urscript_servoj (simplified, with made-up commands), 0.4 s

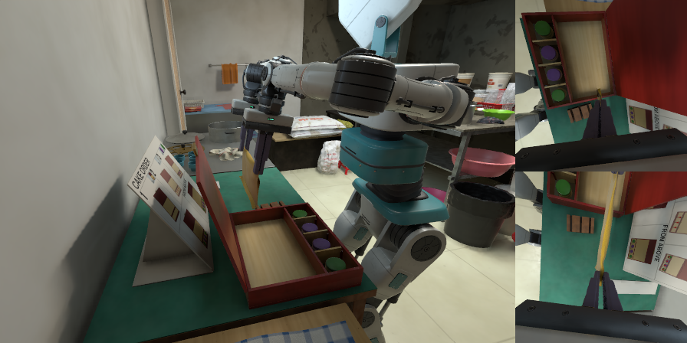R joints 109 35 -101 104 95 -81 -28, 487 -124 982, 20 3 -98, 97 13 20, 8. L joints 102 31 -92 108 -90 89 -6, 458 99 982, 20 2 -98, 97 12 21, 2. Torso joints 344. Base. Camera 524 790 1260, -8 -92 -38, -99 10 -2
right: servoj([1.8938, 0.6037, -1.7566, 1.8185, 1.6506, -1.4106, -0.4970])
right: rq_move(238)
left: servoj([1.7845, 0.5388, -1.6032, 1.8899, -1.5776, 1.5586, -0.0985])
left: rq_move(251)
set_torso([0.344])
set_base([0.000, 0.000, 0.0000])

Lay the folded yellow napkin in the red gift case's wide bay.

right: servoj([1.8729, 0.3449, -1.7221, 1.7166, 1.6343, -1.4088, -0.3307])
right: rq_move(255)
left: servoj([1.7997, 0.8288, -1.6205, 2.0304, -1.5955, 1.5575, -0.2443])
left: rq_move(255)
set_torso([0.345])
set_base([0.000, 0.000, 0.0002])
